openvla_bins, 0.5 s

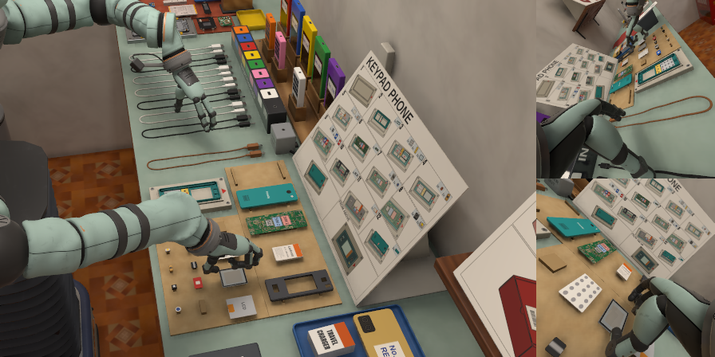R -64 166 1148, -4 71 70, 98 -12 18, 31, tips 13 9 91, 13 69 92, 5 36 62. L -168 -135 1415, -3 74 67, -75 -46 47, 81, tips 13 10 103, 18 -89 104, 3 -90 105. Base. Camera 922, 4 -74 -67

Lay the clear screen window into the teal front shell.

128 139 138 128 128 128 98 128 128 128 128 128 128 128 128 128 128 128 128 128 128 128 255 128 128 128 128 128 128 128 128 128 128 128 128
